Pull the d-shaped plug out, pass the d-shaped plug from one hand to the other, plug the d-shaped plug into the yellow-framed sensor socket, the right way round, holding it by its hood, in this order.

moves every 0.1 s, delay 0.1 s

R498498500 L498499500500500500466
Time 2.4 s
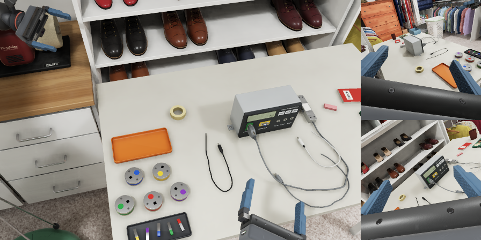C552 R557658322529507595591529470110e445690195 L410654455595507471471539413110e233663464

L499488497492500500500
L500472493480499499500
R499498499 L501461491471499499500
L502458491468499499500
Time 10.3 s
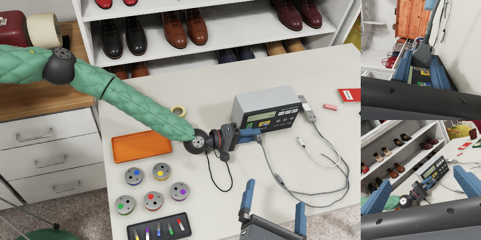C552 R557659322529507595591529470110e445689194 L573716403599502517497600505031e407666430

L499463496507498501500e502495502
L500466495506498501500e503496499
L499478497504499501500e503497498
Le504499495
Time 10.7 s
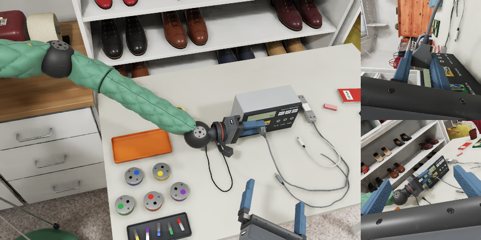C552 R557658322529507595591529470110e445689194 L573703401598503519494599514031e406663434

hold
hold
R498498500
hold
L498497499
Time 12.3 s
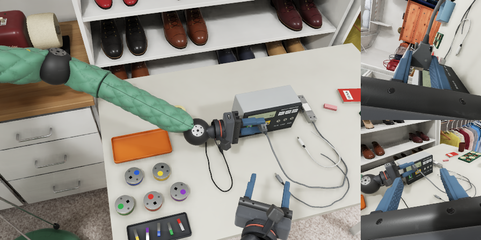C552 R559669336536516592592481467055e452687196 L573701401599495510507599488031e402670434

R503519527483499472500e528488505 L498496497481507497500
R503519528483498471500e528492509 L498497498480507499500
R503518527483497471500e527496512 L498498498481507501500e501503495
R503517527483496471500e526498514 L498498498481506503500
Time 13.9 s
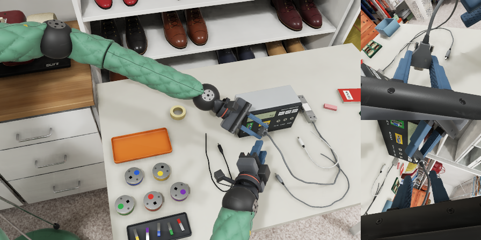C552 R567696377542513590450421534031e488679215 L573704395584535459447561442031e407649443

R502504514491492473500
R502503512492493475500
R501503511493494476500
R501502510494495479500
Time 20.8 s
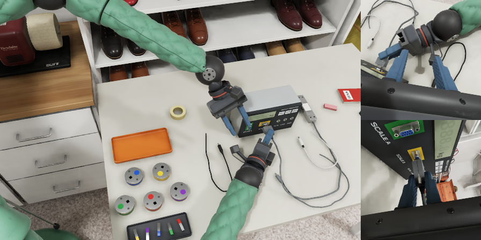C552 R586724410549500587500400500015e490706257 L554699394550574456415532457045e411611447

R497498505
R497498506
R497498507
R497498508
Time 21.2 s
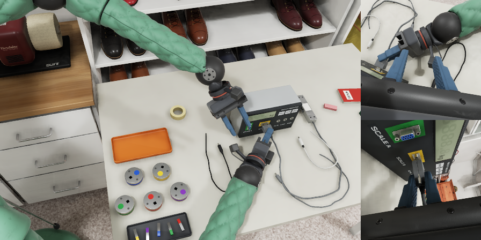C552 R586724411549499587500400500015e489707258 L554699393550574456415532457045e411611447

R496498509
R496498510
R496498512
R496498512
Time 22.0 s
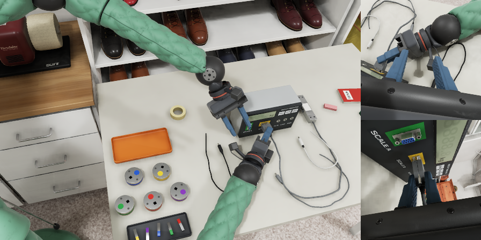C552 R586724412550500587500400500015e489709260 L554699393550574456415532457045e411612448

R497498505
R498498502
R499498499
R498498499
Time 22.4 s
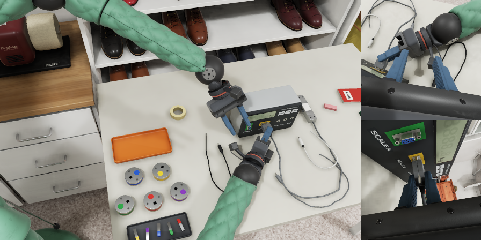C552 R586724412550499587500400499015e489708260 L554699394550574456416532457045e410612448

L499497498
R498498499 L499497497
R498498498
hold
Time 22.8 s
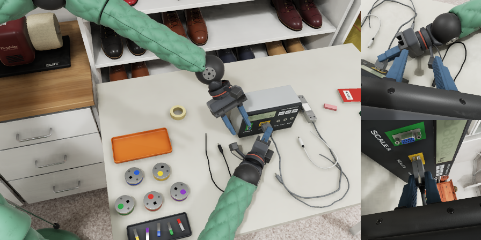C552 R586724412549499587500400499015e489708259 L554699394550574456415532457045e411611448

hold
R499498497
R499498497
R499498497
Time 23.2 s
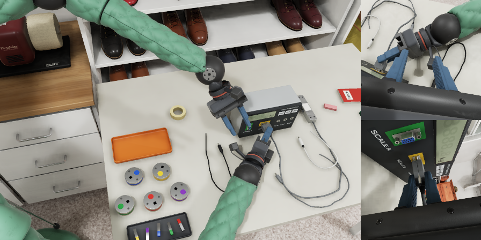C552 R586724412549499587500400499015e490707259 L554699394550574456415532457045e411611447

R498498498 L498498500
hold
R498498498500501500518
R498498499
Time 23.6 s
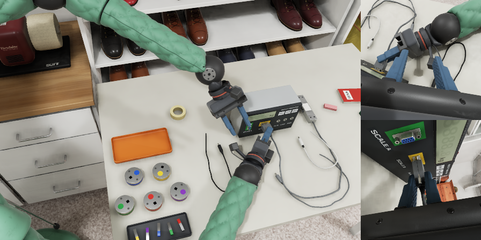C552 R586724412549500587500400500015e490707259 L554699394550574456415532457045e411611447

R498498501
L499498499
R497498500
R493497491
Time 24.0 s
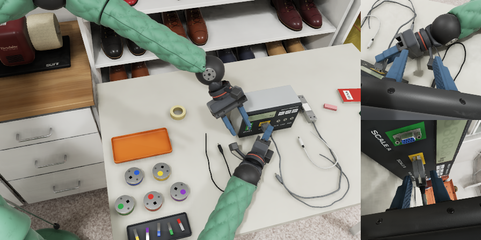C552 R586724412550500587500400500033e489708259 L554699393550574456415532457045e411611447

R488497482
R484495475
R483490472
R484484470
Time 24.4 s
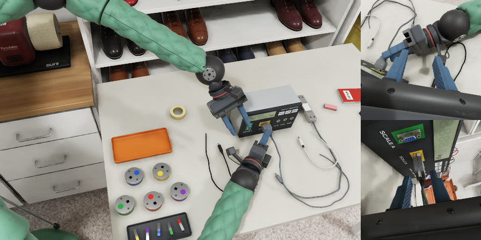C552 R581723405550500587500400500033e484708250 L554699394550574456415532457045e411611448

R484479467
R484476467 L498498500
R485477469
R490484480
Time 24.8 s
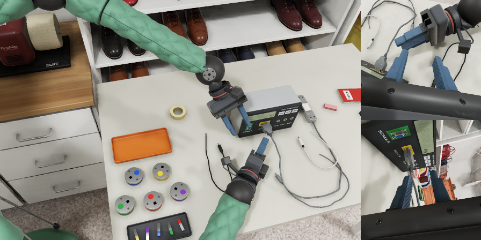C552 R576716393550500587500400500033e479706239 L554699394550574456415532457045e411612447

hold
L499499501
hold
R498498500
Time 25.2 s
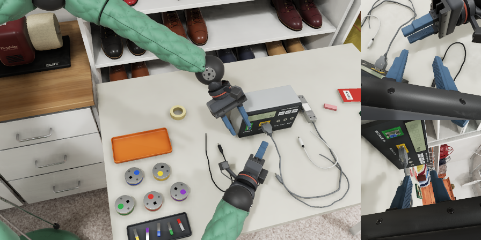C552 R574713388550500587500400500033e477705234 L554699394550574456415532457045e411612447

L498497499
hold
R497498500
hold
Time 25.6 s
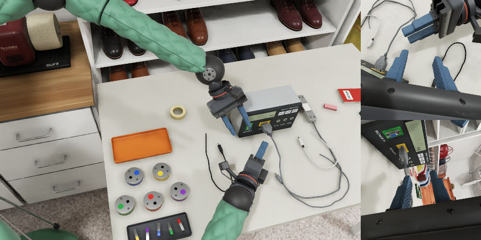C552 R574713387550500587500400500033e477705234 L554699394550574456415532457045e411612448

hold
hold
hold
hold
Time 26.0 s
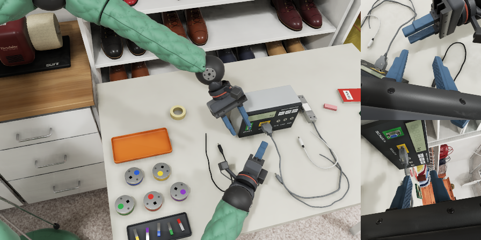C552 R574713388550500587500400500033e477705234 L554699394550574456415532457045e411612448

hold
hold
hold
hold
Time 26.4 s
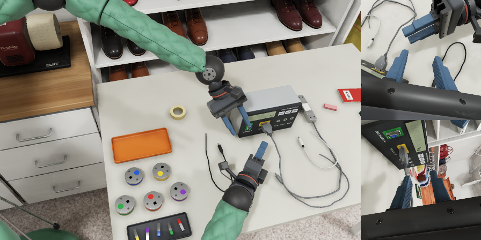C552 R574713388550500587500400500033e477705234 L554699394550574456415532457045e411612448

done
